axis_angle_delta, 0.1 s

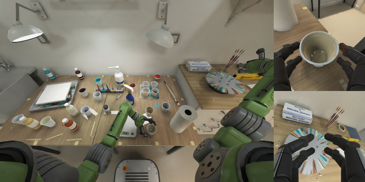R 625 -702 422, 79 -36 -50, -10 -88 47, 22, tips 18 -19 146, 18 19 146, -18 19 146, -18 -19 146. L 350 -105 46, -41 -71 -58, -86 50 0, 82, tips 18 49 146, 18 -49 147, -18 -49 147, -18 49 146. Base. Head 0 48. Camera 112 -3 753, 67 0 -74, 0 -100 0

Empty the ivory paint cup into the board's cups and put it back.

right gripper: 2.1; thumb: 0.0 0.0 0.0; index: 0.0 0.0 0.0; middle: 0.0 0.0 0.0; ring: 0.0 0.0 0.0
left position: 0.0 0.0 0.0; rotation: -0.23 0.81 0.54 0.2; gripper: 6.1; thumb: 0.0 -1.1 0.0; index: 0.0 1.2 0.0; middle: 0.0 1.2 0.0; ring: 0.0 -1.2 0.0
base: 0.0 0.0 0.0
